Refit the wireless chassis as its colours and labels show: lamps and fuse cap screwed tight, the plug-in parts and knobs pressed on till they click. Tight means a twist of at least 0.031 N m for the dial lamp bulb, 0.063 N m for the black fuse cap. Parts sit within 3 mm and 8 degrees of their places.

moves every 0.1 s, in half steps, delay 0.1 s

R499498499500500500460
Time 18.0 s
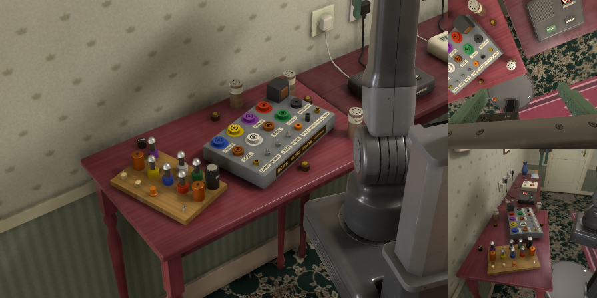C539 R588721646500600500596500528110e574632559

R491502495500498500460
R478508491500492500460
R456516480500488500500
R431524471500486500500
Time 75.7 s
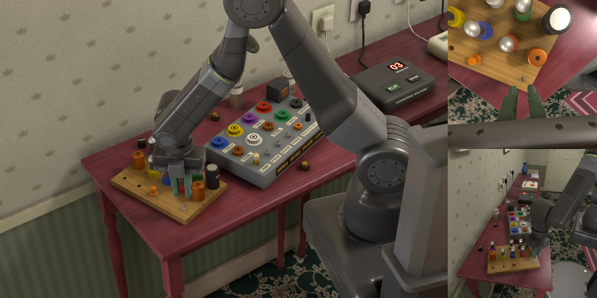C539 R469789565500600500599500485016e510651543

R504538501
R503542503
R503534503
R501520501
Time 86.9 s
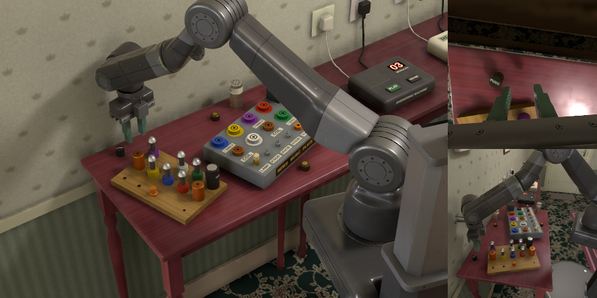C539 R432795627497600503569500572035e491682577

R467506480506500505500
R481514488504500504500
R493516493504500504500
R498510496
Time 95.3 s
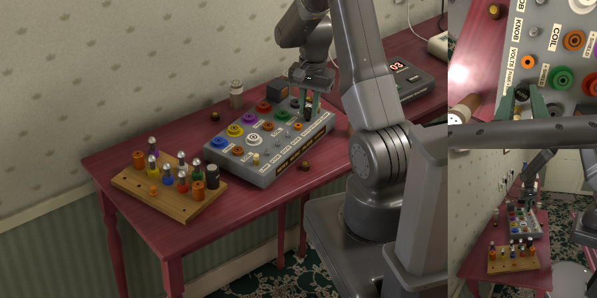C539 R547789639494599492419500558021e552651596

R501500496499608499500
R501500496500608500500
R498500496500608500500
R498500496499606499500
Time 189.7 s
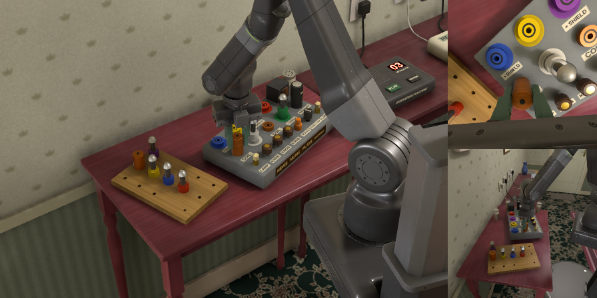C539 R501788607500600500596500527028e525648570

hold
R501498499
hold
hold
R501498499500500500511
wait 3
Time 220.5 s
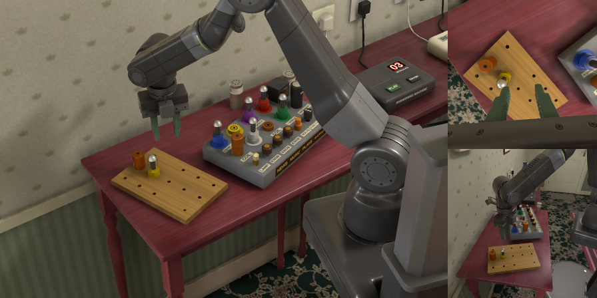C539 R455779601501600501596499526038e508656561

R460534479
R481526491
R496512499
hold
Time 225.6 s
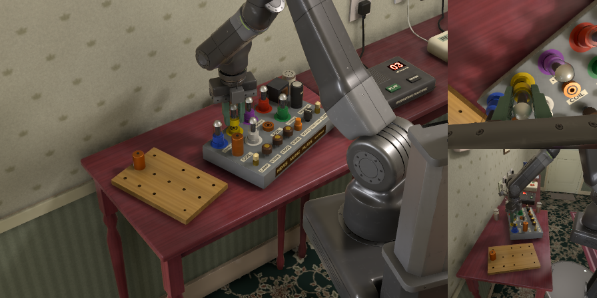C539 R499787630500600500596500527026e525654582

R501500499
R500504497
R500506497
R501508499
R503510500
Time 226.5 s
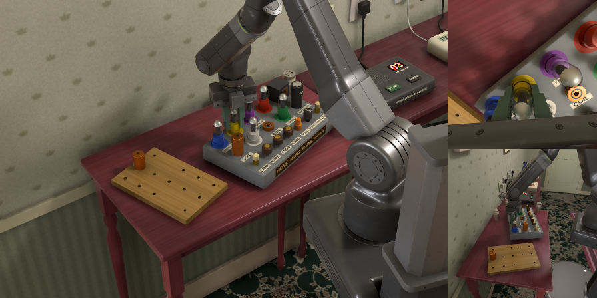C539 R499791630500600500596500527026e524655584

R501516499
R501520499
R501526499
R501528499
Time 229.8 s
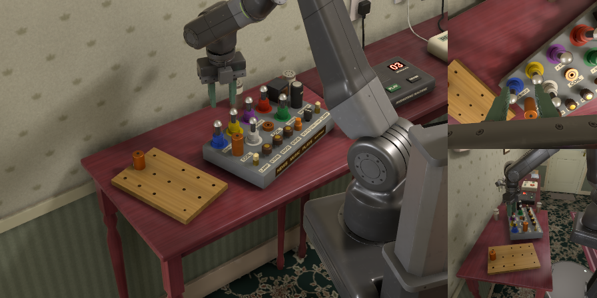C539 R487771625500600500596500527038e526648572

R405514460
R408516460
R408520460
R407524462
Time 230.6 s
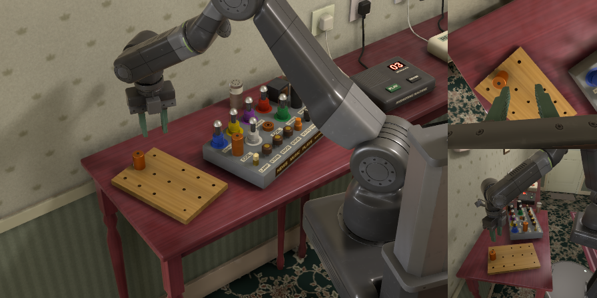C539 R446781608501600500596499527038e501664566

R464538486
R486528495
R497514497
hold
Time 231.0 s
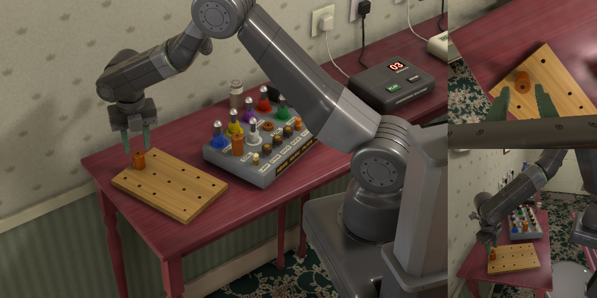C539 R439789606501600500596499527038e496670566

hold
hold
R506508500
R507520501
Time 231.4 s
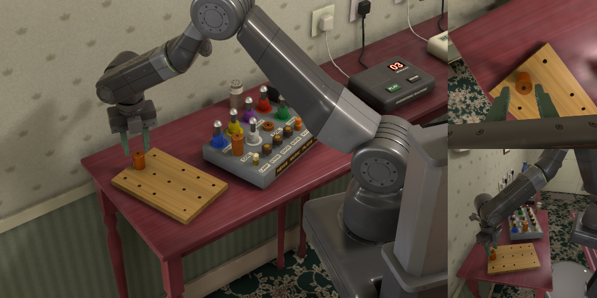C539 R439790606500600500596500527038e496670566

R507532501500498500500
R503538500
R501532499
R501520499
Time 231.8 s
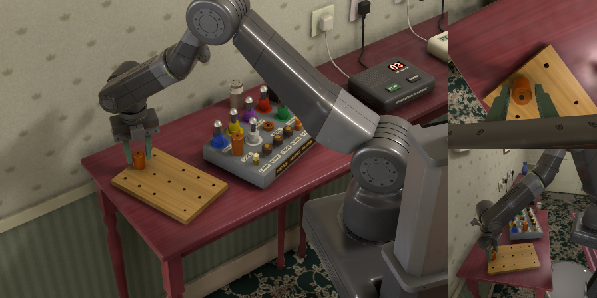C539 R439798606500600500596500528038e493674567

hold
hold
R504498498500500500481
hold
hold
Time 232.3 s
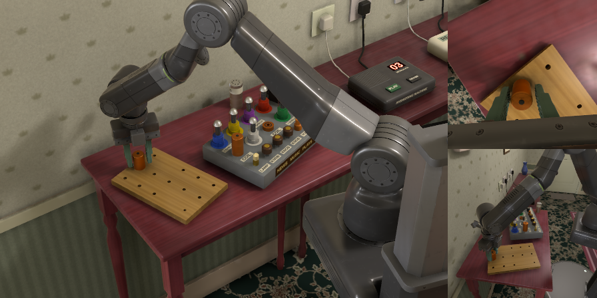C539 R440799606500600500596500528038e493675567

hold
hold
hold
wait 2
R501482499
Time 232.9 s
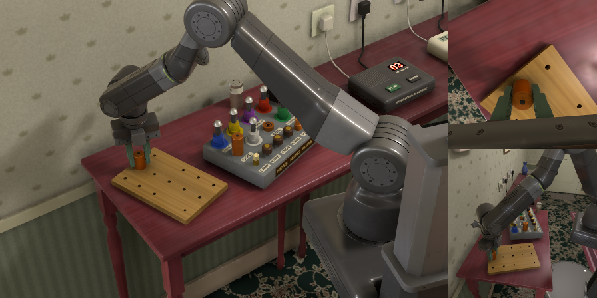C539 R440799606500600500596500528028e493675567

R503462500
R513434501
R527416506
R551414515
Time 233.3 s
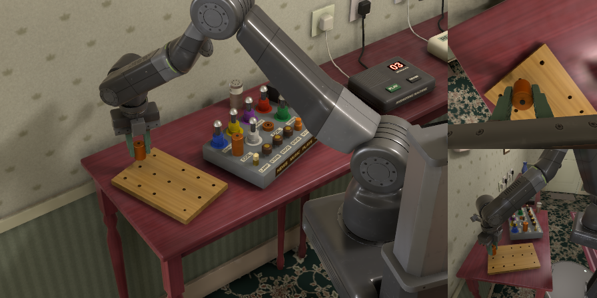C539 R442786607500600500596500528028e499666566

R573424522
R588440526
R597452528
R601464530
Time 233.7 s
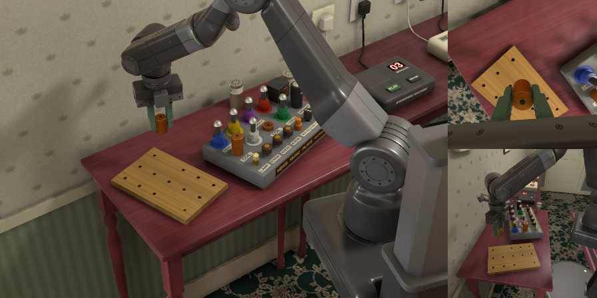C539 R460773613500600500596500528028e514654566

R601470530
R603476531
R606478531
R606480531
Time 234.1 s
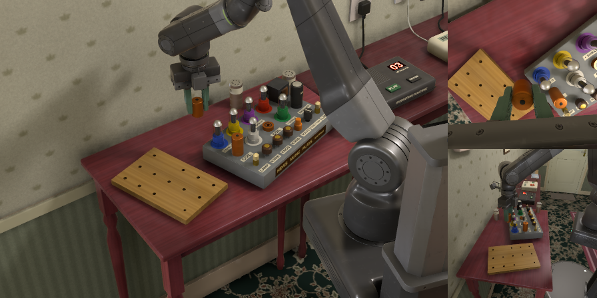C539 R483767620500600500596500528028e528646568

R606484531
R606494531
R606506531
R599524530
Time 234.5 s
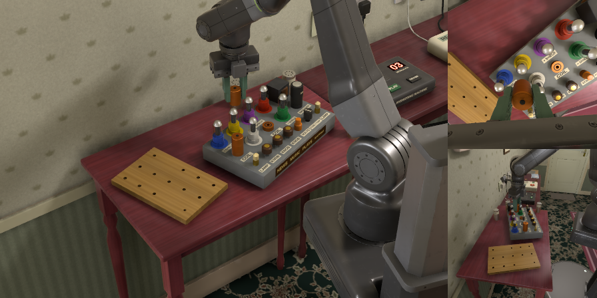C539 R506766627500600500596500528028e539642571

R587544527
R564566519
R541576511
R520560505
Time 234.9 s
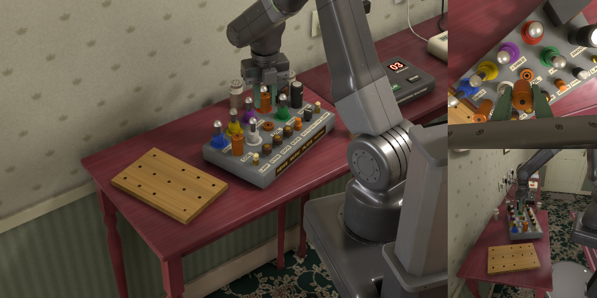C539 R521780632500600499596500528028e539646581

R508536500
R504516498
R501504499
hold
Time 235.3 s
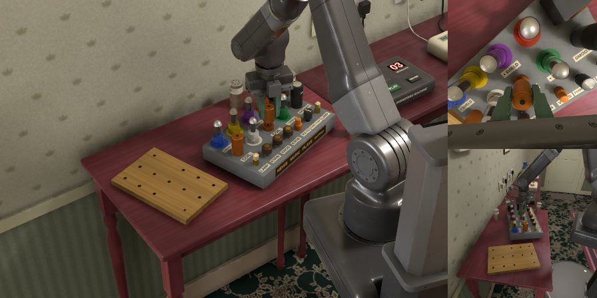C539 R522785632500600500596500528028e537649584

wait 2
R500502497
R500506497
R500508497
R501508499
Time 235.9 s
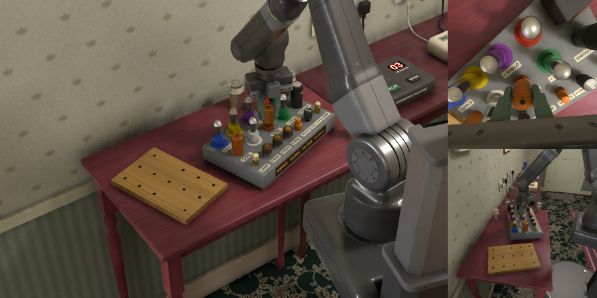C539 R521786632500600500596500528028e537649585

R501510499
R501510499501500501500
R501510499
R501510499
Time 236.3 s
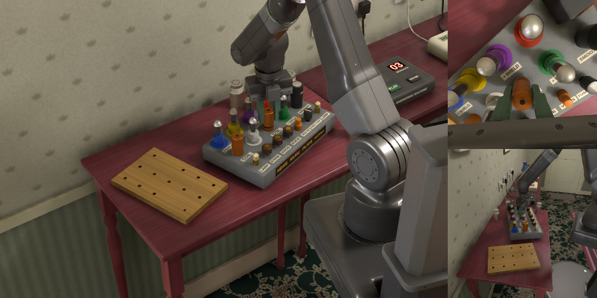C539 R521788632500600500596500528028e536650586

R501512499
R501518499
R501522499
R501528499
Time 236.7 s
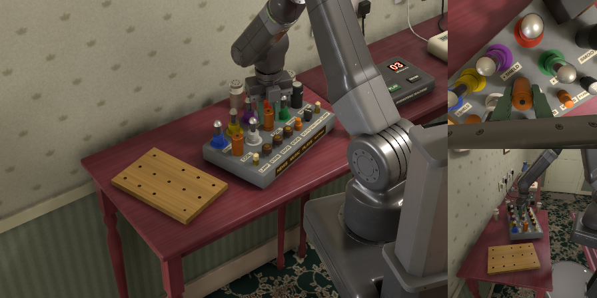C539 R521788632500600501596500528028e535651586

R501532499
R501536499
R500500503
R501500501
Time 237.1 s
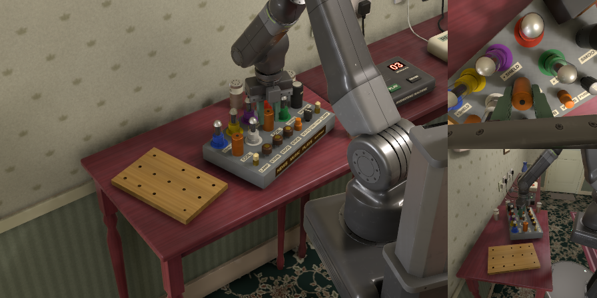C539 R521789632500600500596500528028e536651586

hold
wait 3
R501500499
hold
R501498499
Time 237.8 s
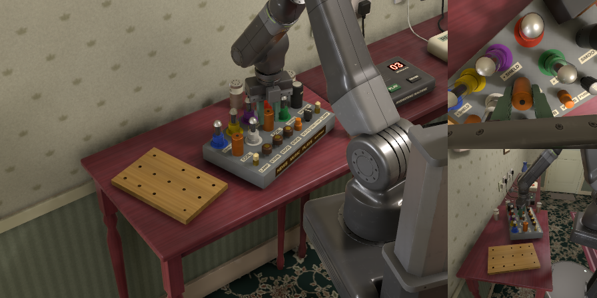C539 R521789632500600500596500528028e536651586

hold
hold
R503498500500500500511
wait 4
R501500499
hold
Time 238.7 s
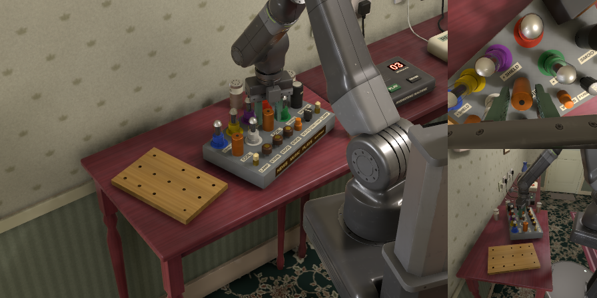C539 R521789632500600500596500528039e536651586

hold
hold
R501484499
R501468499
R501446499
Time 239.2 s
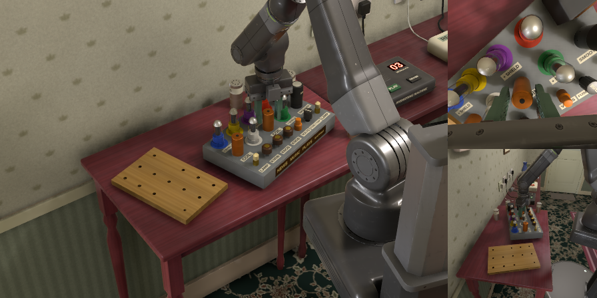C539 R521785632500600500596500528039e537649584

R497430506500500500510
R489430523
R481446543
R471468566
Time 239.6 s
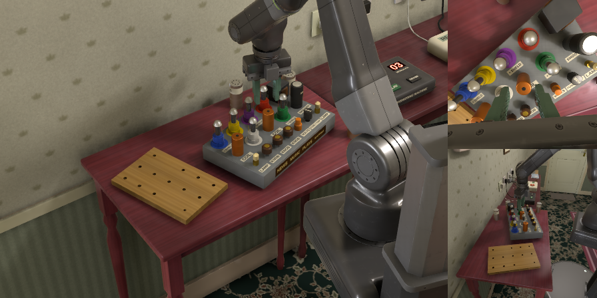C539 R519771637500600501596500528039e542644579

R463488583
R459504590
R459514588
R460524586
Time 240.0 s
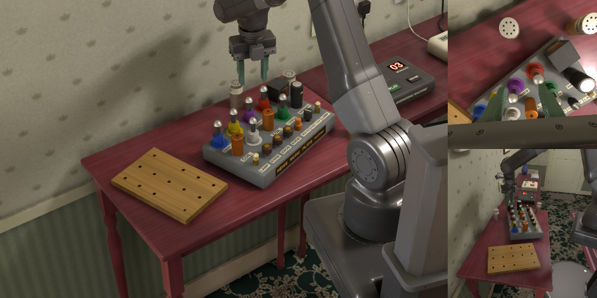C539 R510772656500600500596500528049e536653590

R463530583
R468540572500500500500
R475546553
R487542529
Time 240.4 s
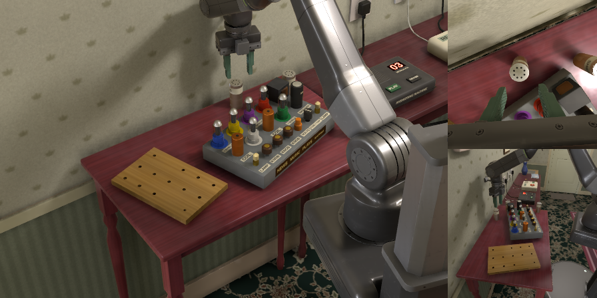C539 R502780672501600499596500528049e529667603

R496528510
R500512503
hold
hold
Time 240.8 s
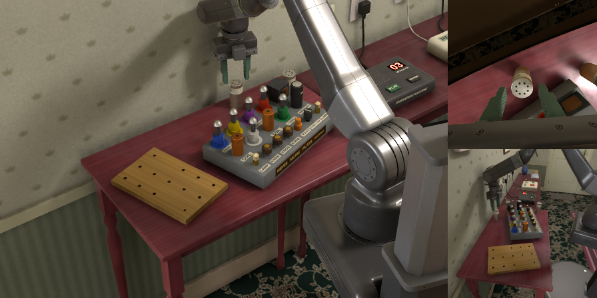C539 R501784674500600500596500528049e528670605

hold
R503512497
R501528496
R501544496
R501550499
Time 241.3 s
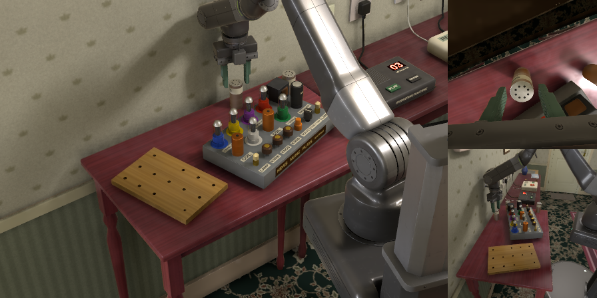C539 R501790674500600500596500528049e526673607

R501538499
R501522499
R501510499
hold
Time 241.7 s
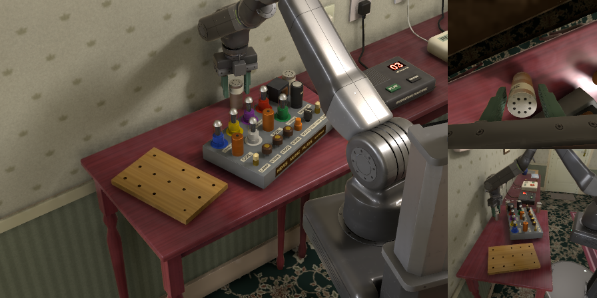C539 R501797674500600500596500528049e525676609

hold
R501496499500500500477
hold
R501498499
hold
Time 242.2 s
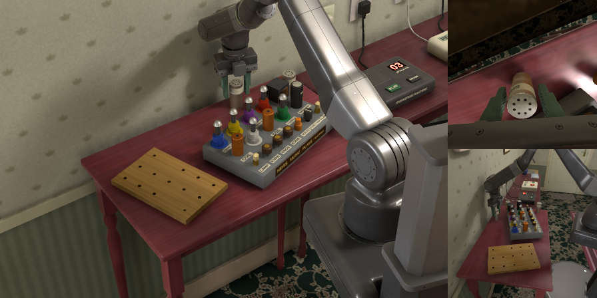C539 R501797674500600500596500528036e525676609

hold
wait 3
R501486499
R503468497
R505440489
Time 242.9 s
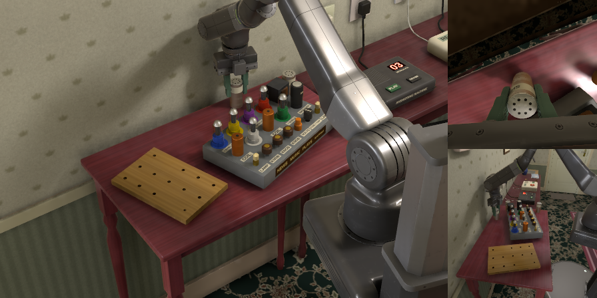C539 R501794674500600500596500528035e526674608

R506418479
R510412460
R514416444
R516422430
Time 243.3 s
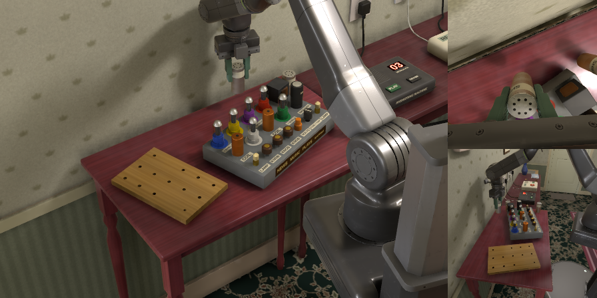C539 R503776666500600500596500528035e531660597

R519430424
R520438420
R520446420
R519468433
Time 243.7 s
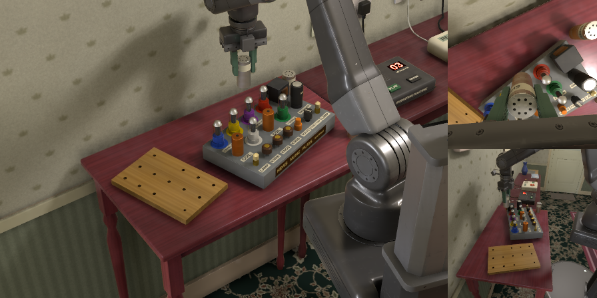C539 R507762649500600500596500528035e538647581

R515494449
R508530471
R502558489
R501576499
